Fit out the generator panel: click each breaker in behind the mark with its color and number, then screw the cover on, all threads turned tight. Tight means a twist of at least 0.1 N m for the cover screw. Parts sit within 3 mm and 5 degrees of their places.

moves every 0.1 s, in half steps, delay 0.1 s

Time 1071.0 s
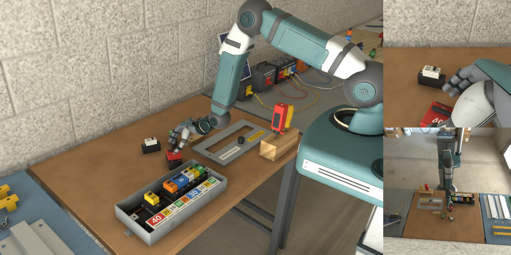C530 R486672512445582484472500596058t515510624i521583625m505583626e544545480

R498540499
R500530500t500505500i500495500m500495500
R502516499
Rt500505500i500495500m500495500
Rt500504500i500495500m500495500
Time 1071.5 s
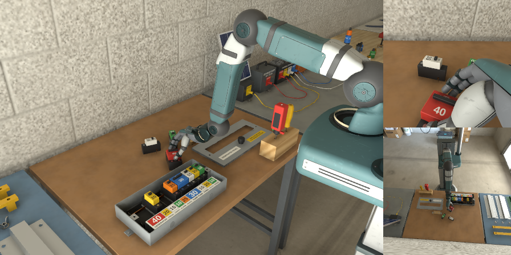C530 R486680512445582484472500596050t515514624i521579625m505579626e542553482

Rt500504500
Rt499500500i500499500m500499500
Rt500505499i500496499m500499499
Rt501516497i499490498m500495498
Rt502526493i499483496m500492497
Rt502524494m500492498
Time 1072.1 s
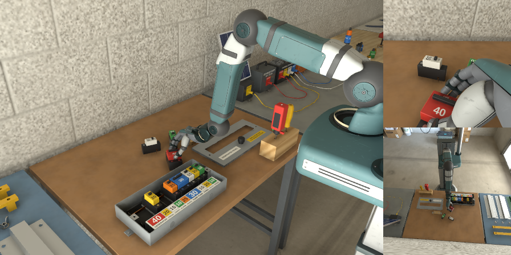C530 R486680512445582484472500596040t515519624i521574625m505575625e542553482

R500494500
R500462500t502524494i500483496
R497426495
R492410472500494500500m500492498
R484416443500488500500
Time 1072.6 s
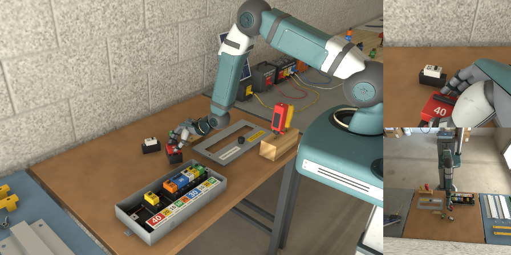C530 R486670511445582484471500596039t514520624i521574625m504575625e544546480

R471438408500482500500
R462458382500476500500
R460468369500472500500
R459468365500470500500
R457468366500470500500
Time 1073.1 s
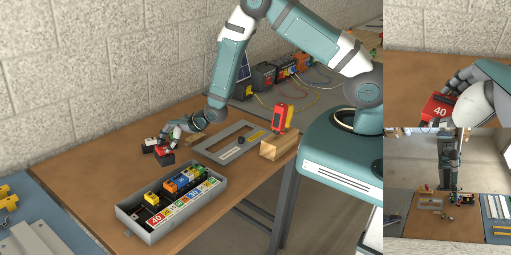C530 R479657486449582475455499589039t514520624i521574625m504575625e543531465

R457468364500470500500
R457468364498472499500
R461474367498472499500
R466502385500476500500
R472534412500482500500
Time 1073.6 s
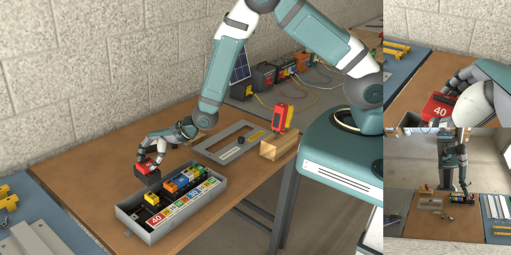C530 R468649448459583462431500573039t514520624i521574625m504575625e541524446

R484560449499490502500
R495568482t504525494
R501546496
hold
R500500500500500500500
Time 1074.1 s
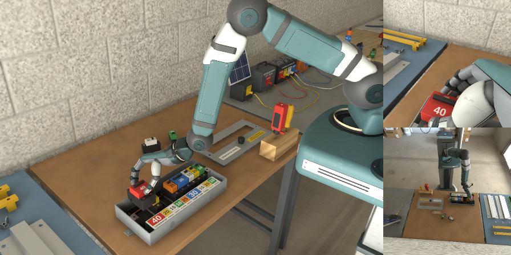C530 R465662439461582459427499568039t515520624i521574625m504575625e533536441

hold
R500502500
R500514500
R501528498
R501546498
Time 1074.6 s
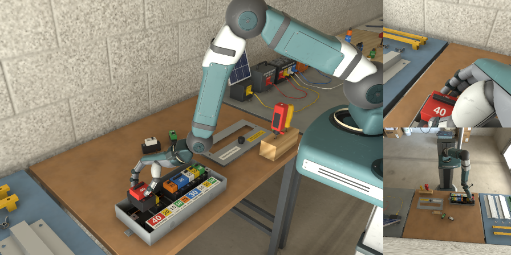C530 R465664439461582459427499568039t515520624i521574625m504575625e532537441

R500556500
R500548500
R502534501
R502528501
R501526502
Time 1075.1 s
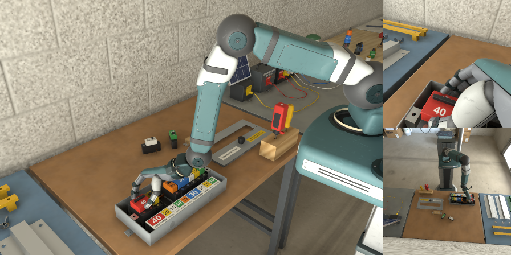C530 R465675439461582459427499568039t515520624i522574625m504575625e528548441

R502524501
R502532501500500500500
hold
hold
R500516500
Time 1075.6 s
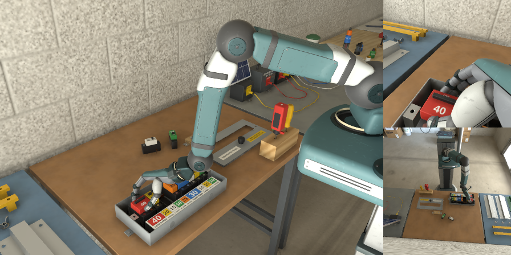C530 R465678439459581459427497568039t517520624i522574625m505574624e527552441

R500504500
R500496500
R500490500
R500490500
hold
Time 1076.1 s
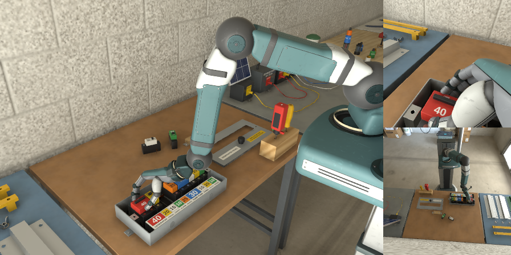C530 R465677439461582459427499568039t515520624i521574625m504575625e527550441

hold
R500496500t505537487i499476493m500488496
R501500498t504532490i499480495m500490497
Rt501511498i500493499m500497499
Rt500499500i500501500m500502500
Rt500497500i500503500m500504500
Rt500495500i500505500m500505500
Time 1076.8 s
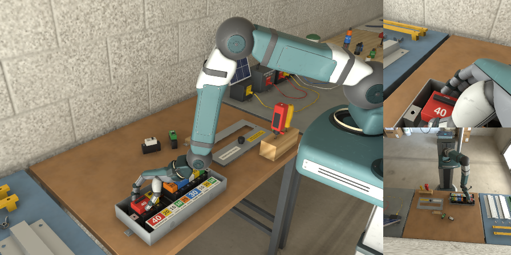C530 R465677439460582459427499568042t514518624i521575625m504576625e527550441

Rt501491500i500509500m500507500
Rt501494500i500506500m500504500
Ri500502500
R500496500
R501466502
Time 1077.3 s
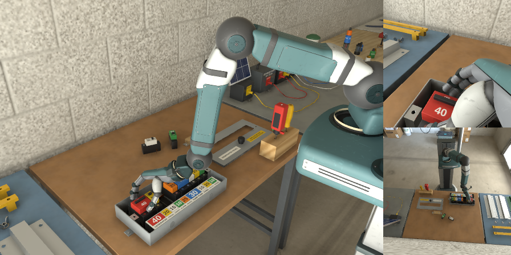C530 R465677439460582459427499568056t515511624i521583625m504582625e527550441

R500438513501502498500t500506500i500495500m500495500
R499444552502508499500
R498468591503514497500t500506500i500495500
R495490622504518495500t500504500i500496500m500496500
R495500634504520493500t500504500m500499500
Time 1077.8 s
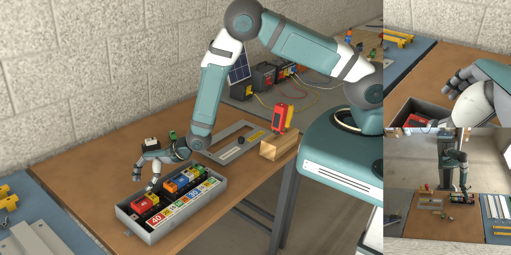C530 R465666449459583462431499572046t515516624i521578625m504577625e532540446

R497502641506520493500t501518497i500488498m501494499
R498502646506520493500t500506499i500495500m500498500
R498504646506518493500t501518496i500488498m500492499
R498502646504518493500t499491502i500506501m500502501
R500502644504518493500t499490502
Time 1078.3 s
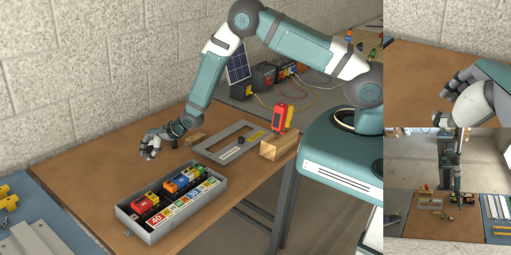C530 R463667486459587473445499583025t516529622i521567624m504572624e536543464

R500502644504516495500m500504501
R498504646504514493500
R498506639504512493500
R501516609504510495500
R501526571
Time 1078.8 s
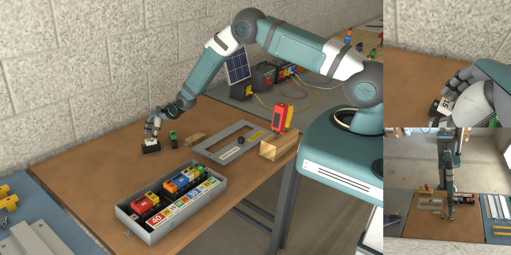C530 R462669527462591482458500591039t515520624i521574625m504574625e541552479

R502520536502504499500
hold
R503500503
R502500501500500500500
hold
